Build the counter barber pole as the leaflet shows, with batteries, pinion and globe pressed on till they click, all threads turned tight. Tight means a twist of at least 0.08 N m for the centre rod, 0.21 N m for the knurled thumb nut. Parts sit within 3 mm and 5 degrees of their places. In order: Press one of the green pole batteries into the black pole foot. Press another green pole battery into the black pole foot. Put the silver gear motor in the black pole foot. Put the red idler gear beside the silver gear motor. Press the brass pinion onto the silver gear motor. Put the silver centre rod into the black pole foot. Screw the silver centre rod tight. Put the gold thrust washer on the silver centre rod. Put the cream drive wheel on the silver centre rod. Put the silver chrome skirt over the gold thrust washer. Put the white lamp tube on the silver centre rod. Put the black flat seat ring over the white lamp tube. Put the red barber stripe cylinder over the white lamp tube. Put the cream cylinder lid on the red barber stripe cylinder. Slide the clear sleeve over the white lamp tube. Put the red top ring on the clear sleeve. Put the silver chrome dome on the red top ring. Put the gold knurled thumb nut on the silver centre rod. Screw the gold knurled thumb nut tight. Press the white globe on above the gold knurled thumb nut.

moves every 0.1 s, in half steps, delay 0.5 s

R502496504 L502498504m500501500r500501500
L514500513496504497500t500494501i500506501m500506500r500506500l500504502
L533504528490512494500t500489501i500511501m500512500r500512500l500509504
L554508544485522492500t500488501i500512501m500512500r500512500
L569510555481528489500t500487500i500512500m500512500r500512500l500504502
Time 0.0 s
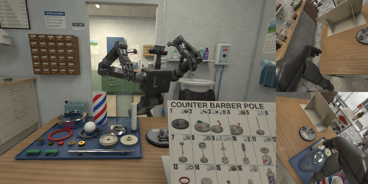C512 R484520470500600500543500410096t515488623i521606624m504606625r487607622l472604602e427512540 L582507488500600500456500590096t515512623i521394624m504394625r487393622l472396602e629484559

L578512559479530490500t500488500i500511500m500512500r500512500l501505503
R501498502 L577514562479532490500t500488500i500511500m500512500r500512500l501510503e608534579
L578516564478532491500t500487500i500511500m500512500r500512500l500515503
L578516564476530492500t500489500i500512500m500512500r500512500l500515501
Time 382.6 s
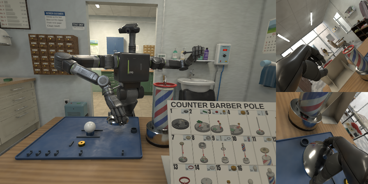C512 R474566426504600501559498419096t515482620i521612621m504613622r488609621l471604602e383496463 L595489484475571435536570562016t515469624i521438625m504438626r488438622l472435609e616502600

R527380495500530500500
R534382492500530500500
R545388491500532500500
R562400486500532500500
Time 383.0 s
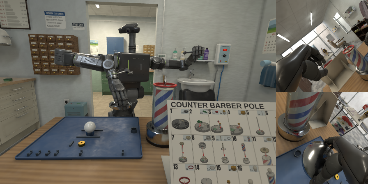C512 R477547425504600501544499410096t515481620i521612621m504613622r488609621l471604602e386490461 L595489484475571435536570562016t515469624i521438625m504438626r488438622l472435609e616502600

R579414484500532500500e605432468
R595434480501532502500e627434471
R605448477500532500500
R610460477500530500500t497515503i499484505r501491502
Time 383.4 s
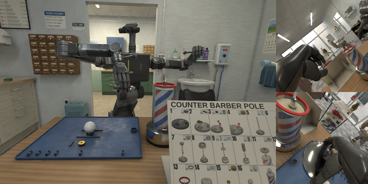C512 R484525424505600500525499403096t515482620i521613621m504613622r488609621l471604602e396479457 L595489484475571435536570562016t515469624i521438625m504438626r488438622l472435609e616502600

R612466476499530498500
R612476478498530501500
R610482477497528499500
R592490482497524499500
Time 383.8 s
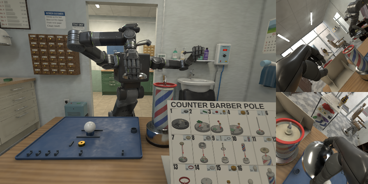C512 R501511420504600500504500400096t515482620i521613621m504613622r488609621l471604602e418467451 L596489484475571435536570562016t515469624i521438625m504438626r488438622l472435609e616502600

R569494485499518498500
R537496492499510498500
hold
hold
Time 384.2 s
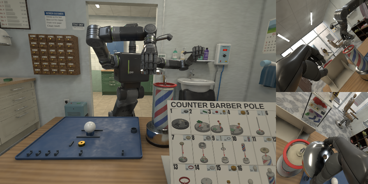C512 R525506414504600499483499402096t515482620i521613621m504613622r488609621l471604602e445463450 L596489483475571435536570562016t515469624i521438625m504438626r488438622l472435609e616502600

R496498500
hold
R500506500498500501500
R500522500t497514503
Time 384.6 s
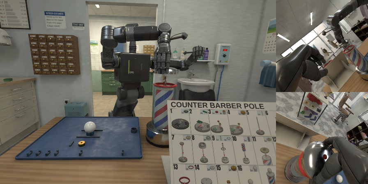C512 R532506413504600498476499403096t515482620i521613621m504613622r488609621l471604602e457463452 L596489483475571435536570562016t515469624i521438625m504438626r488438622l472435609e616502600

R499540498498500501500
R497548499
R496546500
R496542502
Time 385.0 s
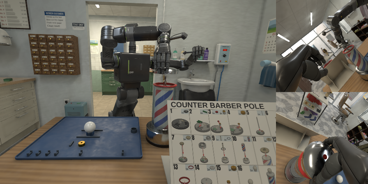C512 R532507413504600497476499403096t515482620i521613621m504613622r488609621l471604602e457463452 L596489483475571435536570562016t515469624i521438625m504438626r488438622l472435609e616502600

R496532500
R496522502
R496512502
hold
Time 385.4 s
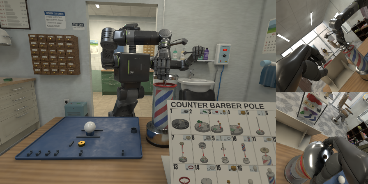C512 R532515412504600497476498403096t515482620i521612621m504613622r488609621l471604602e457467450 L596489483475571435536570562016t515469624i521438625m504438626r488438622l472435609e616502600

hold
hold
hold
hold
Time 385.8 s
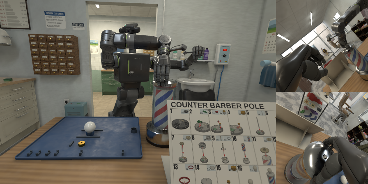C512 R532521412504600497477498403096t515482620i521612621m504613622r488608621l471604602e457470449 L596489483475571435536570562016t515469624i521438625m504438626r488438622l472435609e616502600

R494496501
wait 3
R495502503
R495506503
hold
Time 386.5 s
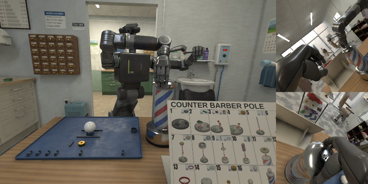C512 R532521412504600497476498403096t515482620i521612621m504613622r488608621l471604602e457470449 L596489483475571435536570562016t515469624i521438625m504438626r488438622l472435609e616502600

hold
R496500502
hold
Rt496514502i498483504m500493501r502491502
Rt498507502i499492503m500496501r501496501
Rt500499500i500501500m500500501r499500500
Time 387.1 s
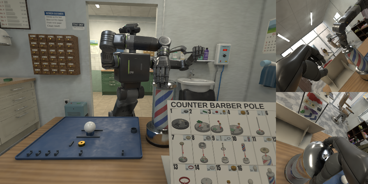C512 R532522412504600497476498403096t516482620i521612621m504613622r488608621l471604602e457470449 L596489483475571435536570562016t515469624i521438625m504438626r488438622l472435609e616502600

Ri500501500m500501500r500501500l500501499
Rt500499499i500501499m500502499r500502499l500502499
Rt499499499i500501499m500502498r500502499l500503498
Rt499498498i500502498m500503497r500503498l500503498
Rt499493495i499508494m500507494r500507495l501506495
Rt502493495i499506495r500507494l500512491
Rt499496496m500504497r500508494
Rt499499499
Ri500499500
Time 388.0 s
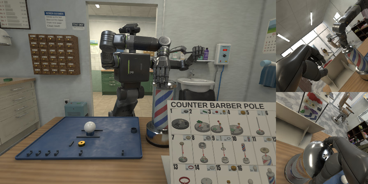C512 R532522413504600497476498403096t516479619i522615619m504615621r488611620l472606601e457470449 L596489483475571435536570562016t515469624i521438625m504438626r488438622l472435609e616502600

Rt499498499
hold
hold
R496486502
